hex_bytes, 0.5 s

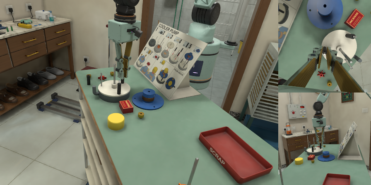R -45 408 869, 0 100 0, -68 0 -74, 14. Camera 499, 4 50 86, 100 -8 0

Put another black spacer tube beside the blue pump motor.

801804623800800800FFF
